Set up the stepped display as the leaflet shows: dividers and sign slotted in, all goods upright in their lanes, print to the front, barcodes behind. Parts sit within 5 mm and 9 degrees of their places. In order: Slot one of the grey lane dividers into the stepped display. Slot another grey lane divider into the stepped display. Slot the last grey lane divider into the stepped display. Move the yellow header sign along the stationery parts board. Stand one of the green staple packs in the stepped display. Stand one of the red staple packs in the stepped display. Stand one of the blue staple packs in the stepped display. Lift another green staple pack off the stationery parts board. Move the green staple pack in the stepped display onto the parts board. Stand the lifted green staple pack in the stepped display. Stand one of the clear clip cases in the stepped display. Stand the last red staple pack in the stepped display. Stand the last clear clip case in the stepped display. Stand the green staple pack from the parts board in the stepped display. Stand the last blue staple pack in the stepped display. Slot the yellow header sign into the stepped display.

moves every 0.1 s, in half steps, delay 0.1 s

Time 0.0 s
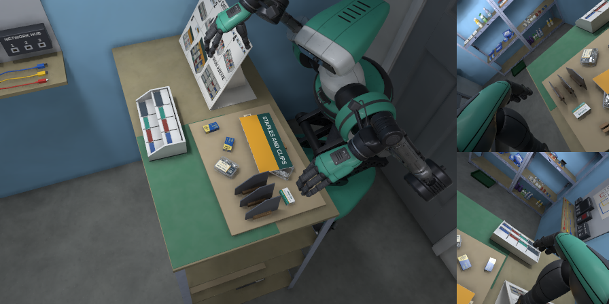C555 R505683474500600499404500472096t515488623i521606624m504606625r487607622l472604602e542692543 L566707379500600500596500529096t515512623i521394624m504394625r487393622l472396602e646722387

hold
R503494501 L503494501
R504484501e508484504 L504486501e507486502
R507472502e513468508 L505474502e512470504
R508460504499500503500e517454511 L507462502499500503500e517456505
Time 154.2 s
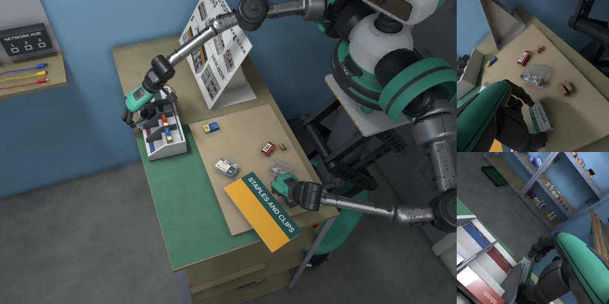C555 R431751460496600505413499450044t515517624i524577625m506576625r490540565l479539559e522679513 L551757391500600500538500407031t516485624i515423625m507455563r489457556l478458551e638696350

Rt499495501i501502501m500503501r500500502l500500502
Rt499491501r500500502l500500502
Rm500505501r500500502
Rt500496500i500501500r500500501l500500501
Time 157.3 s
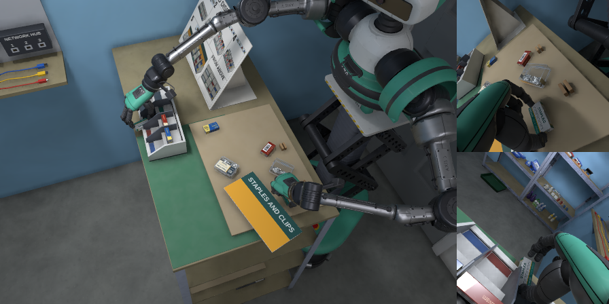C555 R431750459497600498412497452051t515514624i524580626m506580625r490540566l479539560e522675512 L551757391500600500538500407031t515485624i515423625m507455563r489457556l478458551e638696350

hold
hold
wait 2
R500506500
R500514500
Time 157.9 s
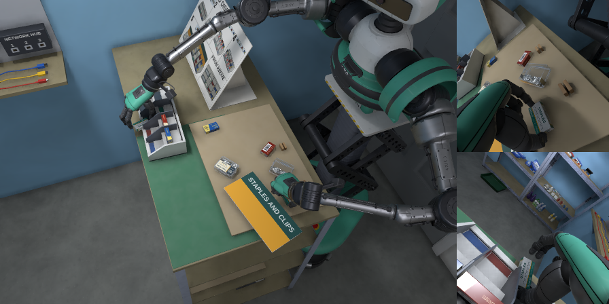C555 R431750459497600499412497452061t515509624i524585626m506585625r490540566l479539560e522676512 L551757391500600500538500407031t515485624i515423625m507455563r489457556l478458551e638696350

R500516500
R500512500
R500508500
R500506500e499512503
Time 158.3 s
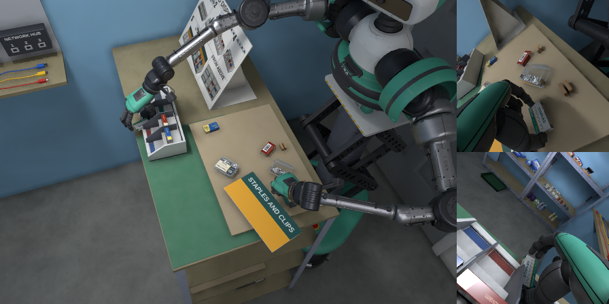C555 R431753459497600498412497452061t515509624i524585626m506585625r490540566l479539560e523678512 L551757391500600500538500407031t515485624i515423625m507455563r489457556l478458551e638696350

Re499510504
hold
Rt500499500
hold
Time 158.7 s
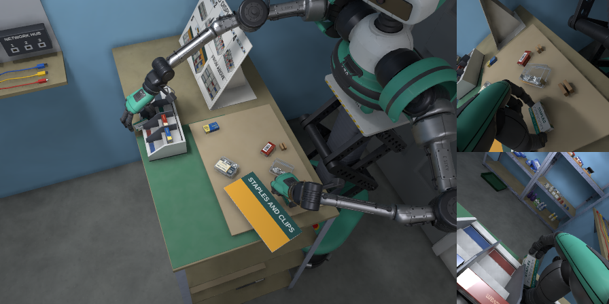C555 R431753459497600499412497452061t515509624i524585626m506585625r490540566l479539560e523679512 L551757391500600500538500407031t515485624i515423625m507455563r489457556l478458551e638696350

hold
hold
R500502500
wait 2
R502502499t500505500i500496500m500495500
R503502501502500499500
Rt501505500i500496500m500495500
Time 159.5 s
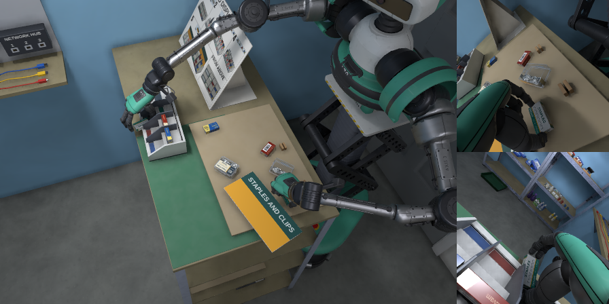C555 R431753459497600499412497452060t514509624i524584626m506584625r490540566l479539560e523679512 L551757391500600500538500407031t515485624i515423625m507455563r489457556l478458551e638696350

Rt500505500i500495500m500495500
Rt500505500i500495500m500495500
Ri500495500m500495500
Rt500499500i500494500m500501500
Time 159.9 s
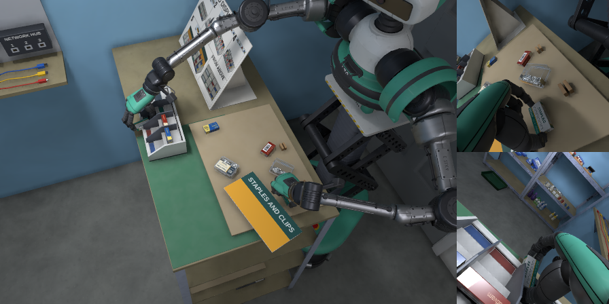C555 R431753459498600499412498452051t515512624i524578626m506578625r490540566l479539560e523679512 L551757391500600500538500407031t515485624i515423625m507455563r489457556l478458551e638696350

Rt500501500i500499500m500499500
Rt501507499i499498499m500497499r500500499l500500499
Rt501513499i499496499m500494499r500500497l501500497
Rt501515499i499494499m500494499
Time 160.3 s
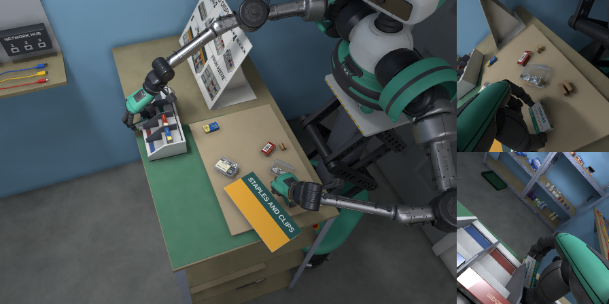C555 R431753459498600499412498452050t515512624i524576626m506577625r490540566l478539559e523679512 L551757391500600500538500407031t515485624i515423625m507455563r489457556l478458551e638696350

Rr500500497l501501497
R500498500t501515498i500493499m500493498r500500497
R500484500r500500497l500500498
R499460498r500500497l500500498e496480518
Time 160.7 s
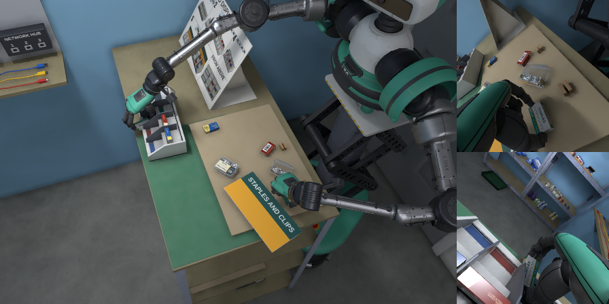C555 R431753459498600500412498452048t515514624i524576625m506577625r490540562l479540556e523679512 L551757391500600500538500407031t515485624i515423625m507455563r489457556l478458551e638696350

R504424492e495462529
R514398485499500498500r500501497l500501498e497450533
R540396475e499438545
R568410465500498500500
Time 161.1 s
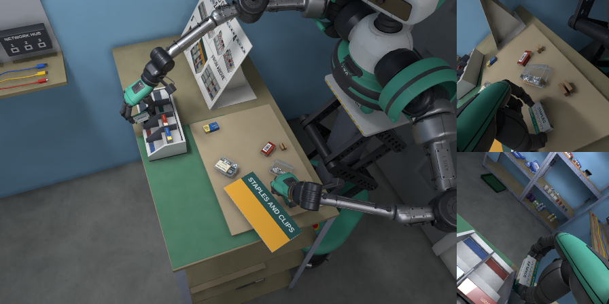C555 R432740457498600499412498452048t515514624i524576625m506577625r490540559l479540553e522672517 L551757391500600500538500407031t515485624i515423625m507455563r489457556l478458551e638696350

R601436456500496500500r499501499l500501498e510428552
R624458450499496498500
R633470451
R633482457499496498500r500501499e514462527
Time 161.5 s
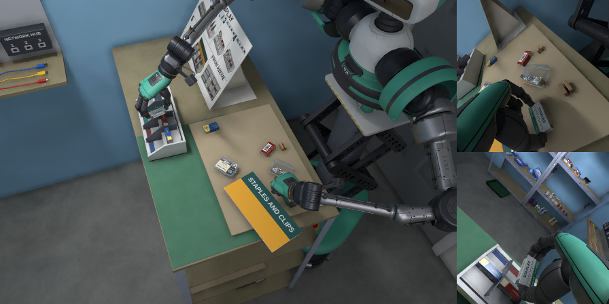C555 R451725449497600499413497451047t515514624i524576625m506577625r490541557l478542551e524656528 L551756391500600500538500407031t515485624i515423625m507455563r489457556l478458551e638696351

R631490462e510478522
R627502468501496497500e508482512
R620518474e508478499
R619542481501498497500
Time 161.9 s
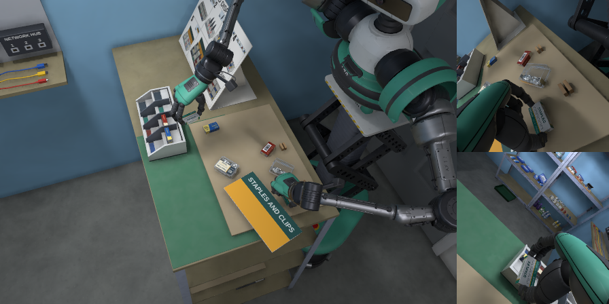C555 R478722441496600499414496449047t515514624i524576625m506577625r490542556l478542551e527649533 L551757391500600500538500407031t515485624i515423625m507455563r489457556l478458551e638696350

R615558489501498497500
R611570495501496497500
R604576499e491518475
R597578504 Lt502486498
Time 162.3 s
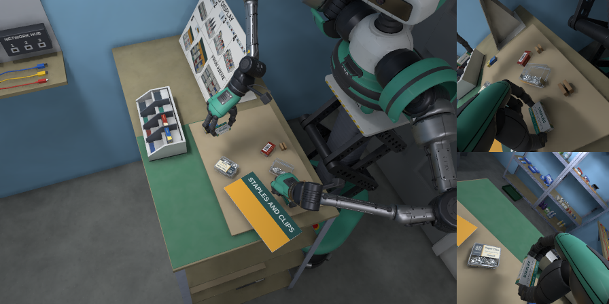C555 R503733438496600499415496447047t515514624i524576625m506577625r490542556l478542551e526650530 L551757391500600500538500407031t515485624i515423625m507455563r489457556l478458551e638696350

R578572504499498498500
R553566505
R527556503502498499500e491532480
R510546503e493522479
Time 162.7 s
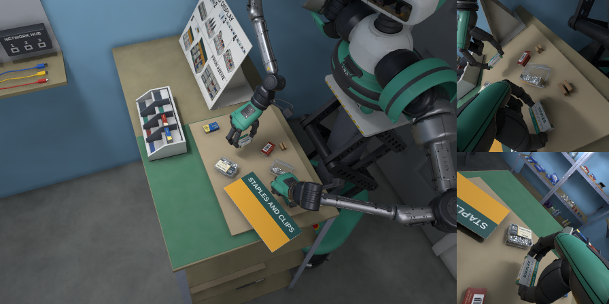C555 R520750439497600498416496446047t515514624i524576625m506577625r490542556l478542551e523658524 L551757391500600500538500407031t516485624i515423625m507455563r489457556l478458551e638697350

R503532501
R500522500
hold
hold
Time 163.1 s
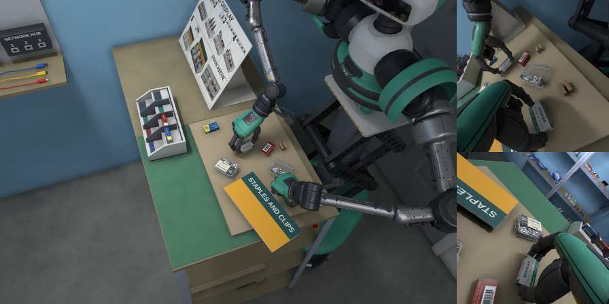C555 R520756439497600499416497446047t515514624i524576625m506577625r490542556l478542551e523661522 L551757391500600500538500407031t516485624i515423625m507455563r489457556l478458551e638697350

hold
R501502502
R500506500
R500508500
R500506500
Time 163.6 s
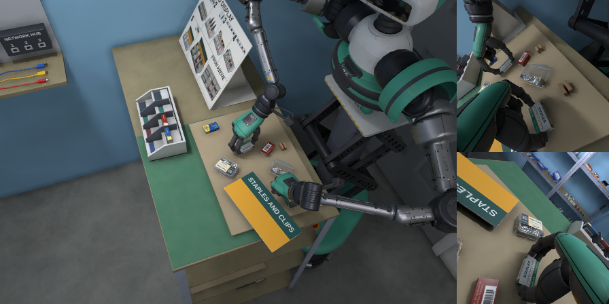C555 R520757439497600499416497446047t515514624i524576625m506577625r490542556l478542551e523662522 L551757391500600500538500407031t516485624i515423625m507455563r489457556l478458551e638697350

R500504500
R500504500
R500504500
R500500500
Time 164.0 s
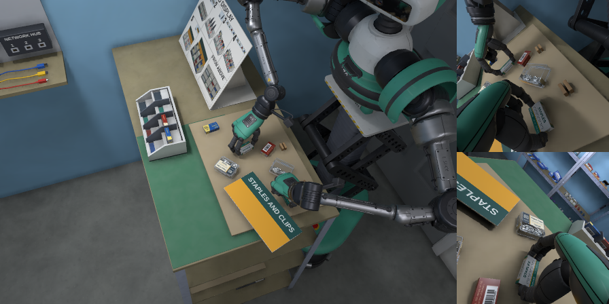C555 R520758439497600499416497446047t515514624i524576625m506576625r490542556l478542551e522663522 L551757391500600500538500407031t516485624i515423625m507455563r489457556l478458551e638697350

hold
hold
Lt500486498
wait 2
Rt500511499i499495499m500495499r500501500
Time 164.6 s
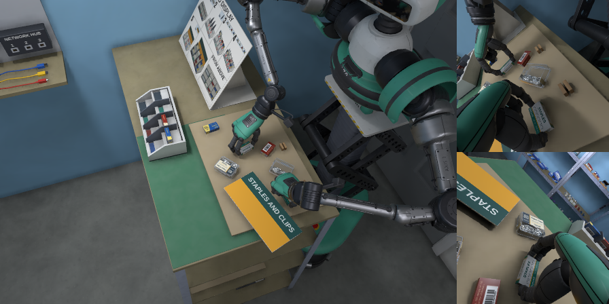C555 R520758439497600499416497446048t515514624i524576625m506576625r490542556l478542551e522663522 L551757391500600500538500407031t516485624i515423625m507455563r489457556l478458551e638697350

Rt500504500i500498500m500498500r500501500
Rt500499500i500501500m500501500r500499500
R501500502t500499500i500501500m500501500r500499500
Rt500498500i500502500m500502500
Rt500498500i500502500m500502500
Rt500495500i500507500m500506500r500500501l500499501
Rt500495500r500498503
Rt500495500m500504500r500499506l500499504
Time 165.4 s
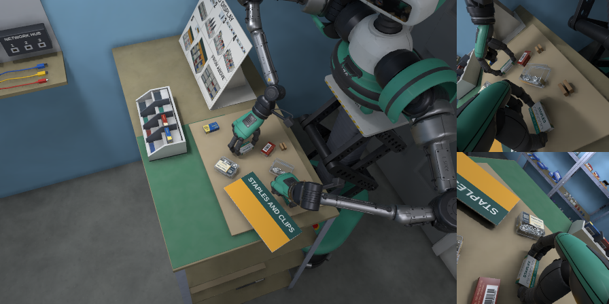C555 R520758439497600499416497446055t515510624i524580625m506581625r490542556l478541551e522663522 L551757391500600500538500407031t516485624i515423625m507455563r489457556l478458551e638697350

hold
Rr500500503l501499506
Rt500501500r500500502
R500496500t500502500r500500502l501499504 L500496500
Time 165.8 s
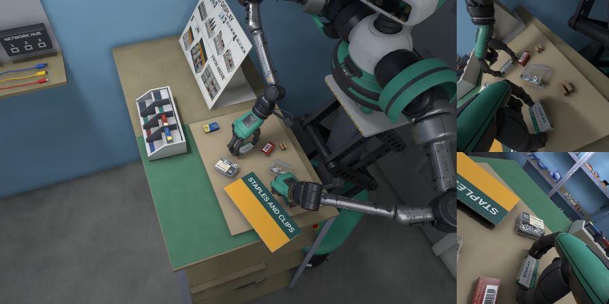C555 R520758439497600499416497446064t515506624i524584625m507584625r490541562l478540556e522663522 L551757391500600500538500407031t516485624i515423625m507455563r489457556l478458551e638697350

R500482500r500500502 L500484500
R500468500t500502500r500500502 L500468500
R500460500t500502500r500500502 L500460500
R500460500 L500460500
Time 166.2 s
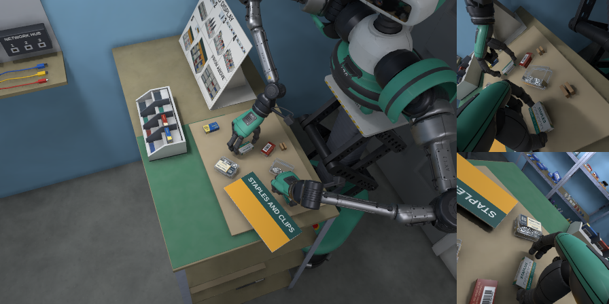C555 R520755439497600499416497446062t515507624i524584625m507584625r490540565l479539559e523661523 L551753391500600500538500407031t516485624i515423625m507455563r489457556l478458551e638696350

R500470500 L500470500
R502482499 L500480500
R500490500
R500496500
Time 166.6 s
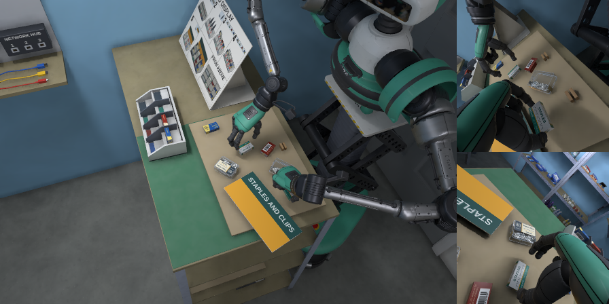C555 R520748439497600499416497446061t515509624i524584625m507584625r490540566l479539560e524657525 L551747391500600500538500407031t516485624i515423625m507455563r489457556l478458551e638694350

L500500500
hold
R502498499t500503500i500497500m500497500e501494497 L500496500501498497500
R507486491496494495500t500509500i500491500m500492500e504488501 L499480503509488490500
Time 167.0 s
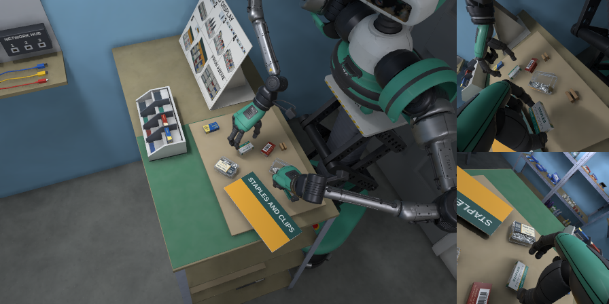C555 R520748439497600499416497446061t515509624i524584625m507584625r490540566l479539560e524657525 L551747391500600500538500407031t516485624i515423625m507455563r489457556l478458551e638694350

R516474479495488491500t500512500i500488500m500488500 L499464503519476481500
R520466474493486487500t500511500i500488500m500488500 L499460504525466474500
R522464473493486487500t500510500i500495500m500493500 L499464504527464469500
R522462471493484486500t500503500i500495500m500495500 L498472505528464467500
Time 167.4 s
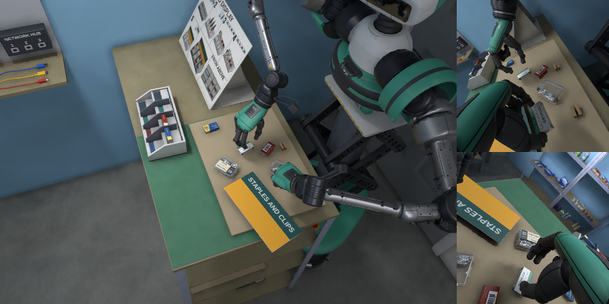C555 R524742434504600496421500439035t515521624i524571625m506571625r490540566l479539560e524654526 L552740392513598516555506417031t516485624i515423625m507455563r489457556l478458551e638693349

R525462468492482484500t500503500m500497500 L498478505528464465500
R527460467492480484500i500498500m500499500 L499484504528466465500
R527460467493480486500t500507498i499497499m500497499r500500498l500500499 L499486504527468463500
R525460468490482484500t500501500i500499500m500499500r499500500l500501500e505488496 L500486506527468463500
